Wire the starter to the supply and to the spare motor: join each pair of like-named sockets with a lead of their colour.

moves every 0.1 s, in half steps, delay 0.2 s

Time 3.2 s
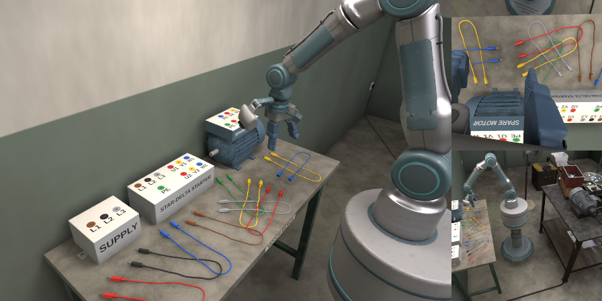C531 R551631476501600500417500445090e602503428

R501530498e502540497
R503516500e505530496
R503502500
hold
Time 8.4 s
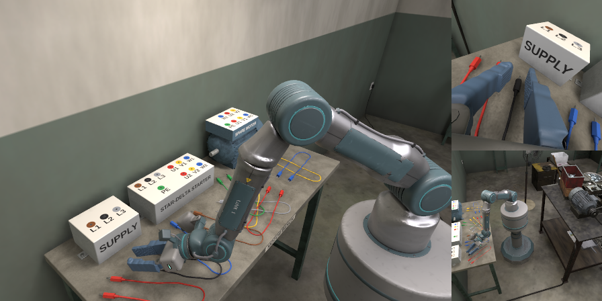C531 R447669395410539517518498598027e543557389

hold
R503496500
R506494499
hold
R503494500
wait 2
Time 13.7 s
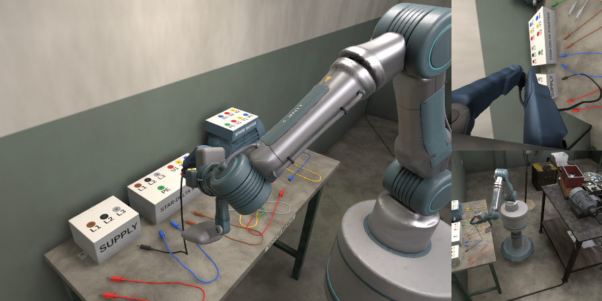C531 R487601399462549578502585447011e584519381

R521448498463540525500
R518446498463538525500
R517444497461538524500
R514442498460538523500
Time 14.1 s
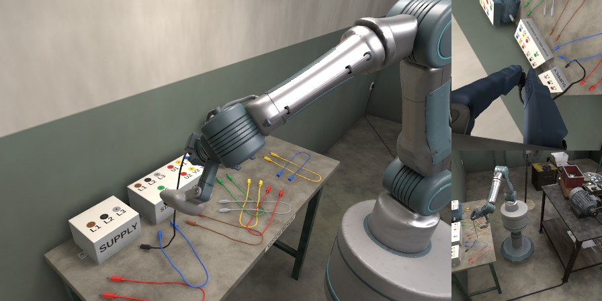C531 R491590399473564572469565430011e589516385

R512440496460540523500
R511438495460540523500
R509432494460538523500
R508426496460536523500
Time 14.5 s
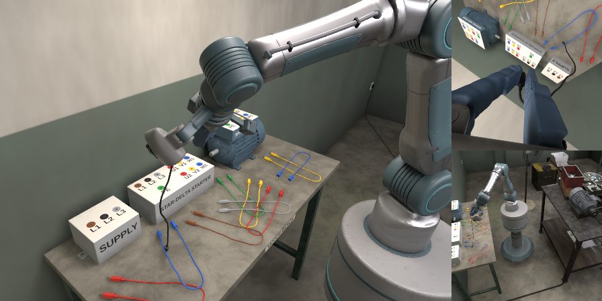C531 R493578398479580557439535429011e595513390

R506422495461536521500
R505426496467528519500
R502434497475520514500
R504450498487510508500
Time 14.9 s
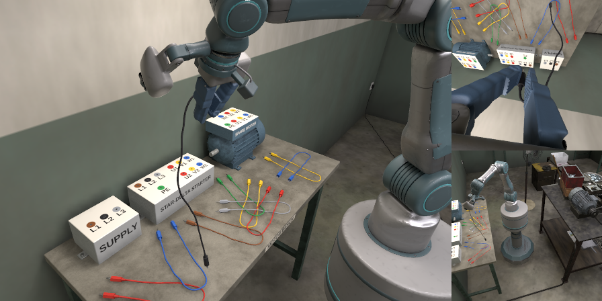C531 R494563397478590537418503443011e599511394

R503468500
R503484500
hold
hold
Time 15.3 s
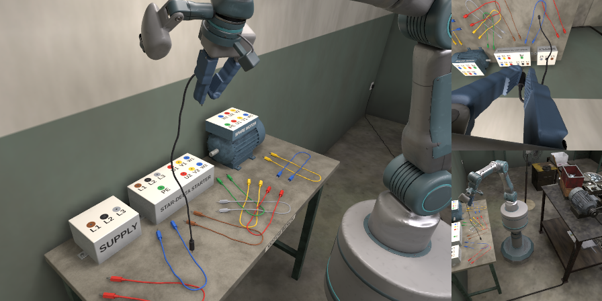C531 R494554397475592531414494449011e601510396

hold
hold
hold
hold
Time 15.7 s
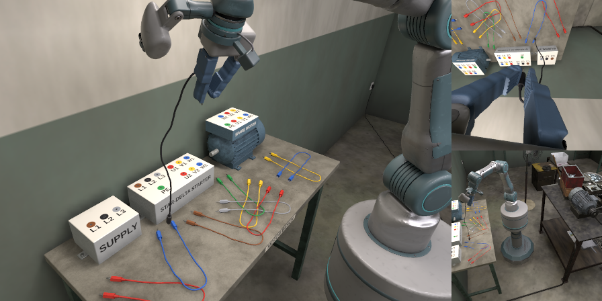C531 R494554397475592531414495449011e601510396

hold
hold
hold
hold
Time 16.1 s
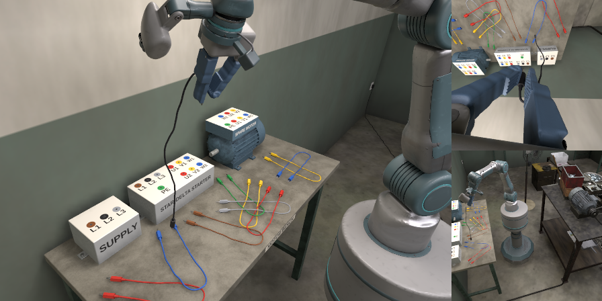C531 R494554397475592531414495448011e601510396

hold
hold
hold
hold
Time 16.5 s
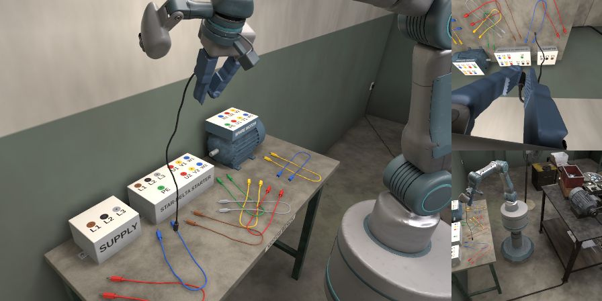C531 R494554397475592531414495448011e601510396

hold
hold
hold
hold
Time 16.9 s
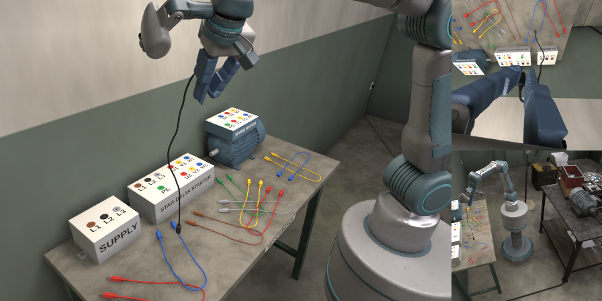C531 R494554397475592531414495448011e601510396

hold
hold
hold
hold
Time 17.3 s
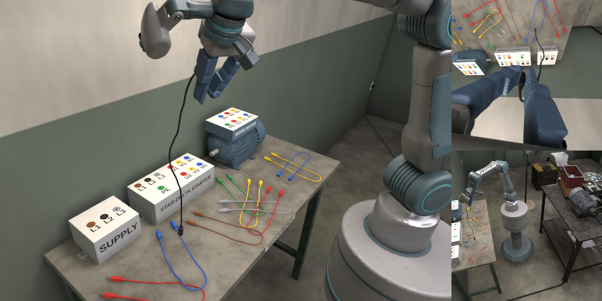C531 R494554397475592531414495448011e601510396

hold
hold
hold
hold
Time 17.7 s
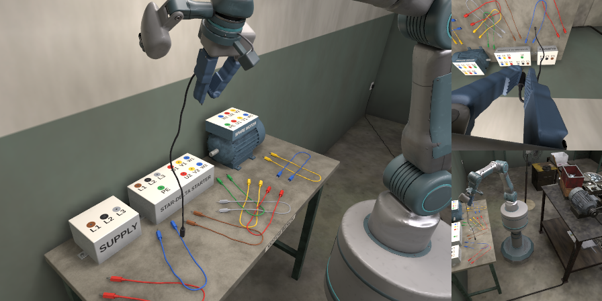C531 R494554397475592531414495448011e601510396

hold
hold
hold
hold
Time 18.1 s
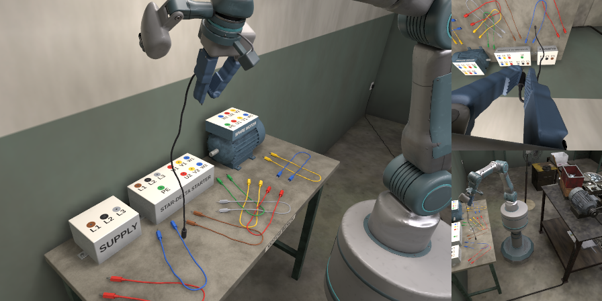C531 R494554397475592531414495448011e601510396

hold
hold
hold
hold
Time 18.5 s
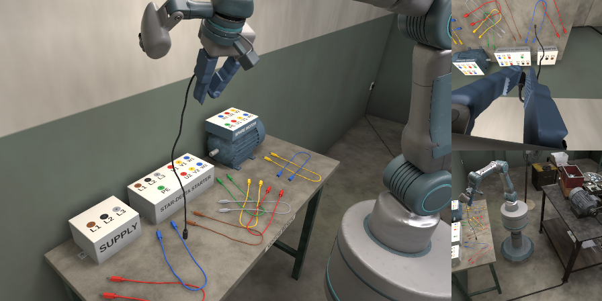C531 R494554397475592531414495448011e601510396

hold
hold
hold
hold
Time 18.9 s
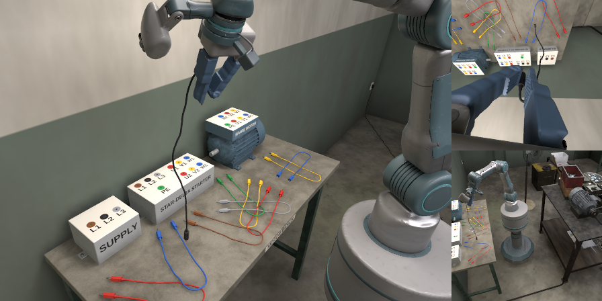C531 R494554397475592531414495448011e601510396

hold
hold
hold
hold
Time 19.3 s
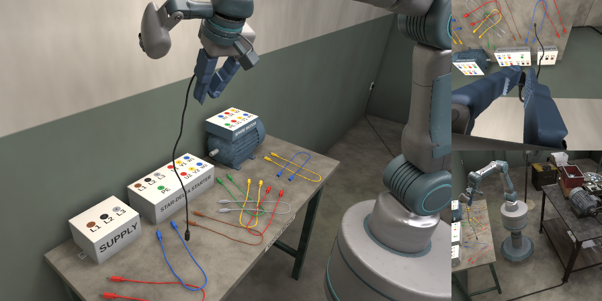C531 R494554397475592531414495448011e601510396

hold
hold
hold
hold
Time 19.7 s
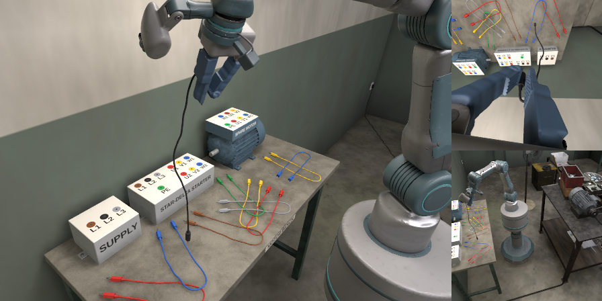C531 R494554397475592531414495448011e601510396

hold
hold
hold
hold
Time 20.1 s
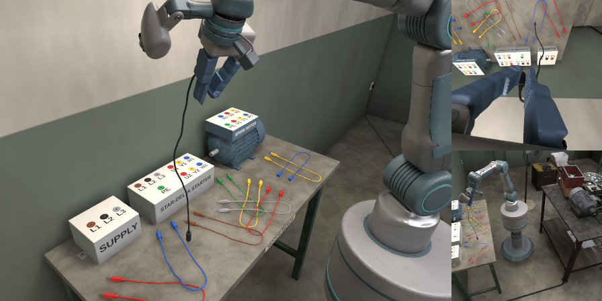C531 R494554397475592531414495448011e601510396

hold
R506498502
R515508517
R522518535
R527524545
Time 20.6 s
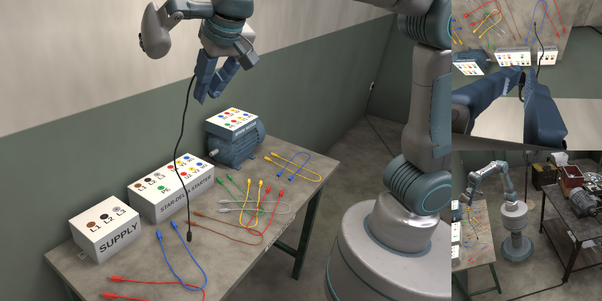C531 R494554397475592531414495448011e601510396

R527524545
R528524544
R528522544
R528512544
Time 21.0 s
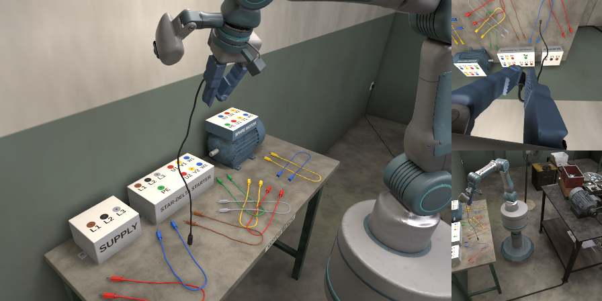C531 R498559405475592531415494448011e607508398

R525504544
R525520544
R528538544
R528540544
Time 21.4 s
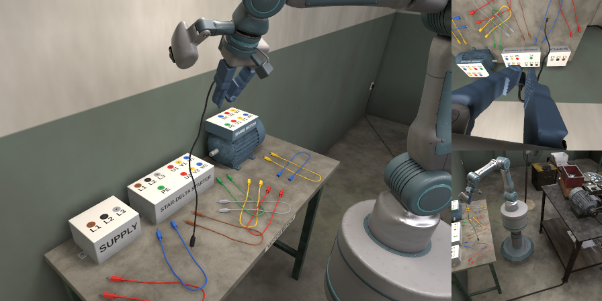C531 R504563415475592531415494448011e614507401

R526528543
R522516532
R513512516
R499522492501500498500
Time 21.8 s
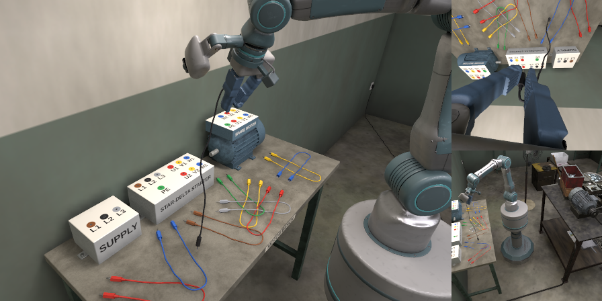C531 R509571425475592531415494448011e619506402

R484540467501496496500
R470562445501490488500
R462576432500488483500
R454584429499486480500
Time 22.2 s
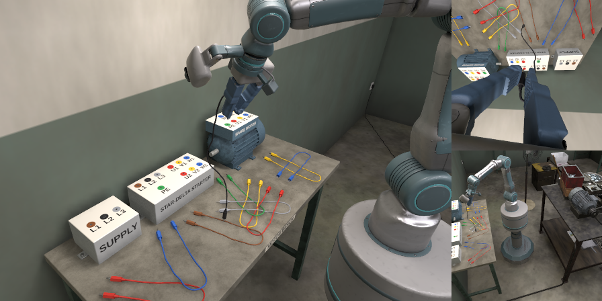C531 R508577424476592531415496447011e617507402

R453584431501486481500
R447582436501488484500
R443580441502492487500
R433580449500494490500
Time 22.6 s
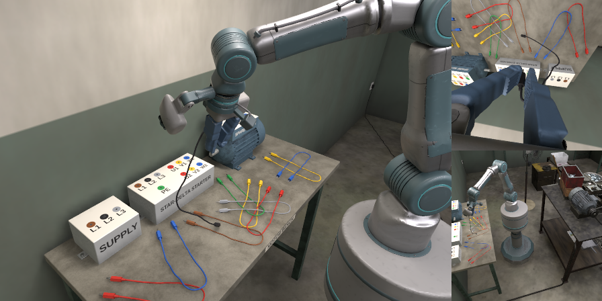C531 R498595409487594530421509440011e598511399

R425576457500494493500
R417572469500498497500
R409566480
R399556495498504506500
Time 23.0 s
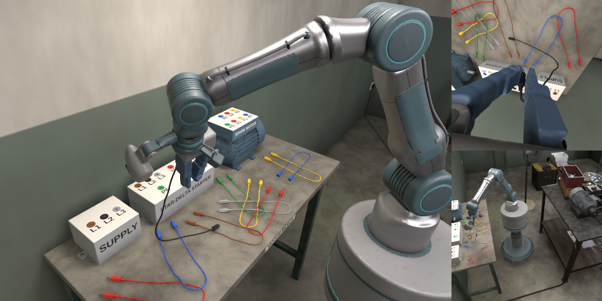C531 R483612399495595531425517436011e576522393

R394548509500506510500
R392540522500508514500
R391534534499508516500
R391528544499510519500
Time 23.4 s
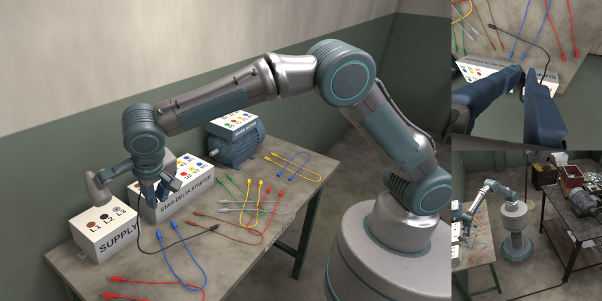C531 R461625397494595531423516438011e556539391

R391526551500510522500
R395526556498510523500
R404532557498510523500
R428542545499508519500
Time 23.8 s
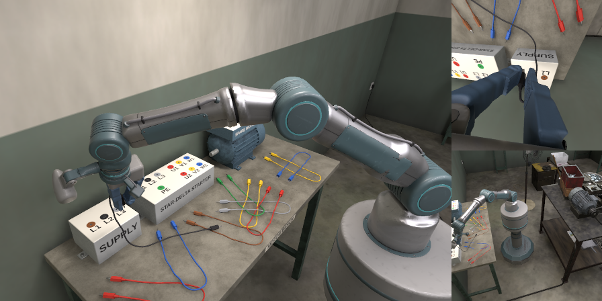C531 R438633405486594531418506443011e541559394

R455546530500506514500
R480534515
R495518507
R503506502
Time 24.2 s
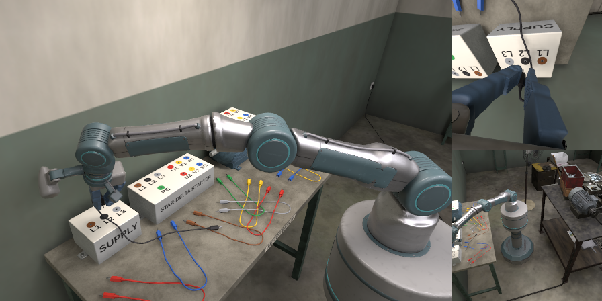C531 R422643414477592531414496449011e532580398

R504500501
hold
hold
hold
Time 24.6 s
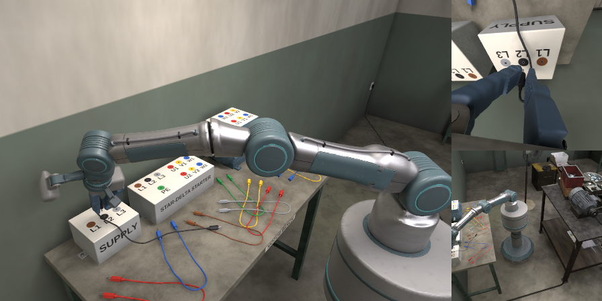C531 R420646415476592531414495449011e531582398

hold
hold
R507496500
R510496500
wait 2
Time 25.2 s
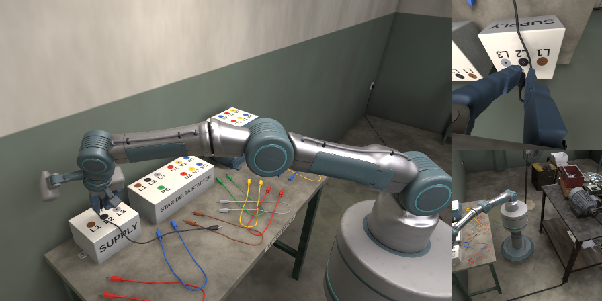C531 R420646415476592531414495449011e531582398

hold
R508506499
R511512495501500498500
R509512497
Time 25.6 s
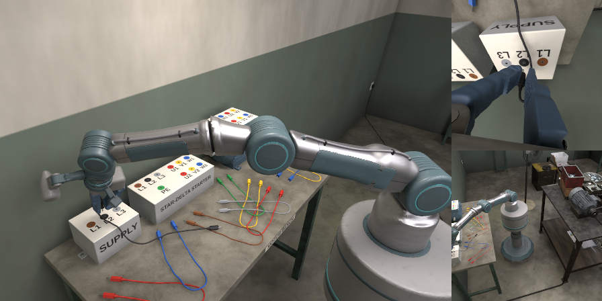C531 R421646415476592531414495449011e532581398

R507510497
R507508500
R506508499
R504508501
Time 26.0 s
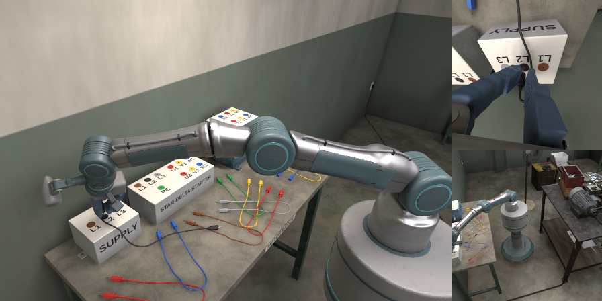C531 R422650415476592532414496449011e532581398

R504510501
R506512499497500500500
R507518500
R507518500
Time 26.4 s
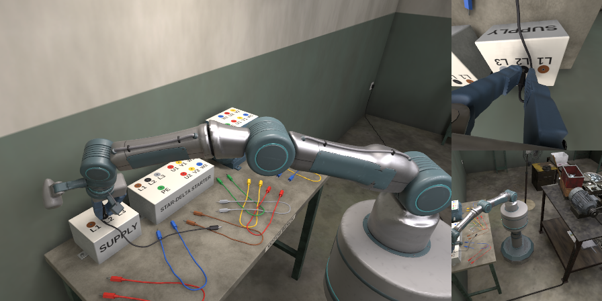C531 R421651415476592532414495449011e532581398

R507518500
R508524499500500497500
R508528499
hold
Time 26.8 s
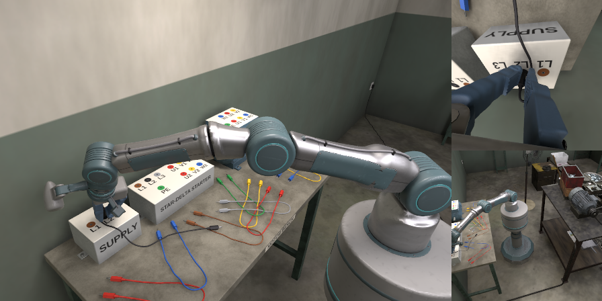C531 R421654414475592531414494449011e531581398

hold
hold
R507516500
R507508500
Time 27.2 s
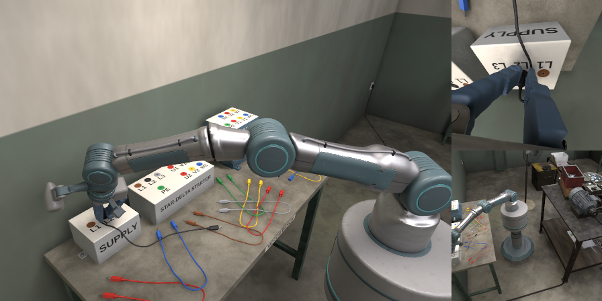C531 R421654414475592531414494449011e531583398

R507502500
R507498500
R507496500
hold
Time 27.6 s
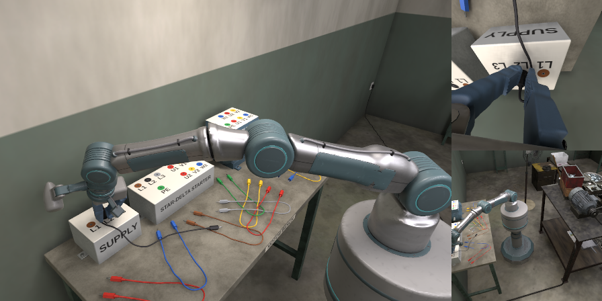C531 R421654414476592530414495449011e531583398

hold
R507496500502500501510
R507496500502500501508
hold
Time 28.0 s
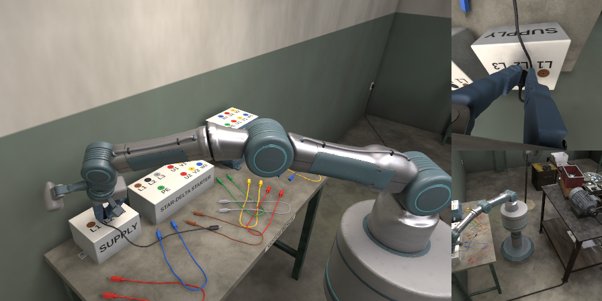C531 R421654414476592530414495449011e531583398

hold
R507496500
R506490499
R508478496
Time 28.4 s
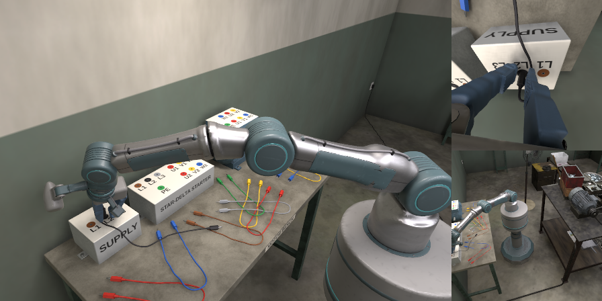C531 R421654414476592531414495449019e532581398

R509464494
R511446491500500500500
R512434489
R518434488
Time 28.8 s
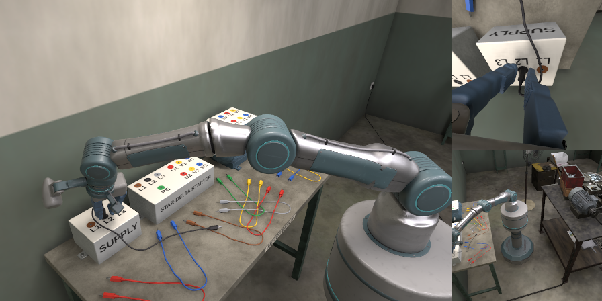C531 R422649414476592531414495449019e532580398

R529452493
R555468502497494491500
R592480508493482475500
R611486512491472464508
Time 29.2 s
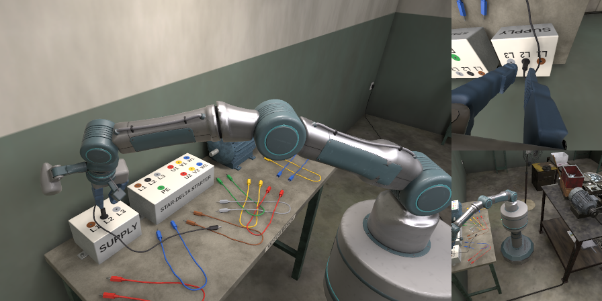C531 R426638412477592530415495448019e535570397

R616492512488468458500
R609500512488466455500
R601504512486464454500
R597506511486464454500
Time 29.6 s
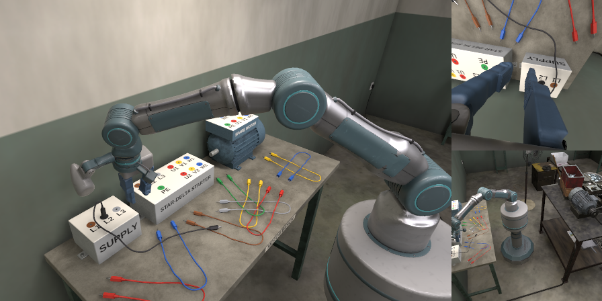C531 R449636414496598521428512431027e544554401

R596506513487466452500
R593506514487466452500
R590508514486466454500
R589512516488466455500
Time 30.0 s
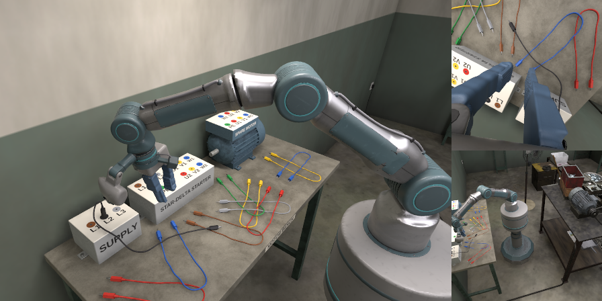C531 R468637416524596513455523414027e545551404

R589514516489464453500
R587516515489464453500
R586522516487466452500
R585528518487466452500
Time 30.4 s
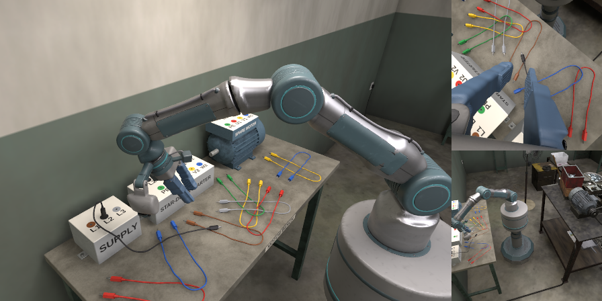C531 R487640419550585514487524404027e544553406

R583540521488464455500
R570556522488464455500
R550578520489464453500
R522588518491470460500
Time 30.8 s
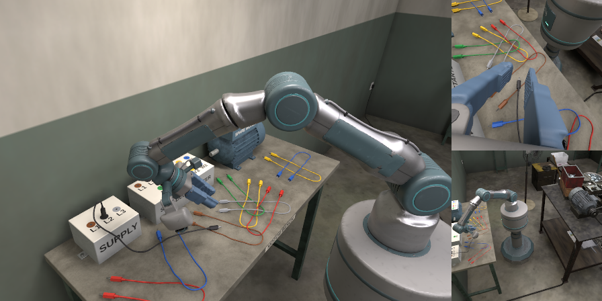C531 R504648423571567523519513403027e541557406

R499578512492478473500
R490556508496488485500
R491534503
R494518501
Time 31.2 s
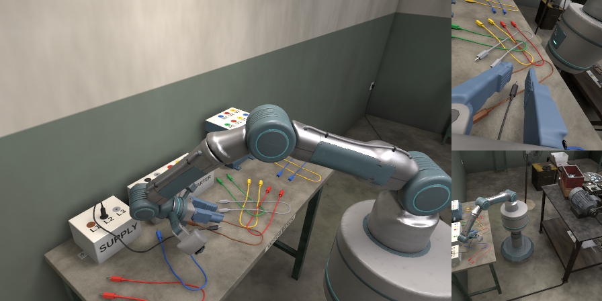C531 R507665427580549534539499408027e533576404

hold
hold
hold
hold
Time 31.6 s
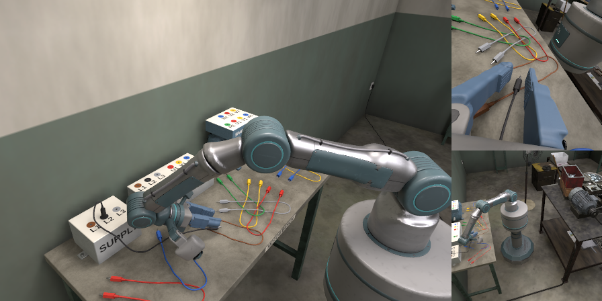C531 R505669427581548534540498408027e531583404

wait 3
R501498498
hold
R501498498
hold
hold
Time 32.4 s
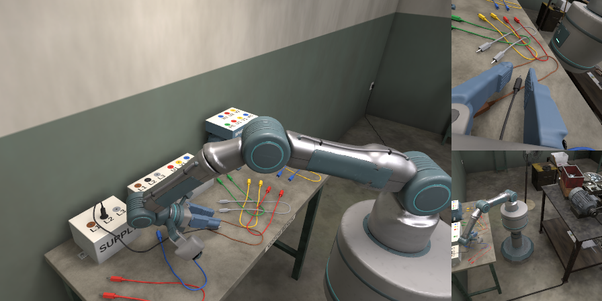C531 R505669427581548534540498408027e531584404

R519500508500494500496
R534504514500490500500
R526510511500492500500
R510518502
R503522500
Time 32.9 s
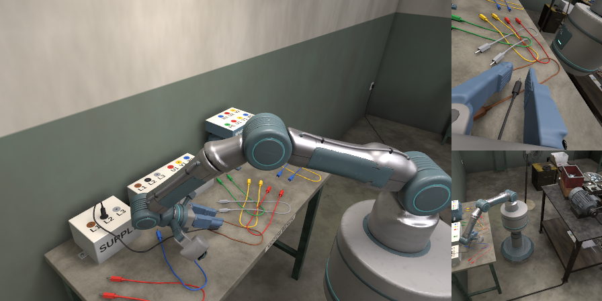C531 R508670428579548537543498410025e532580403

R501518498
R498510499500500500500
R495502497
R491498496
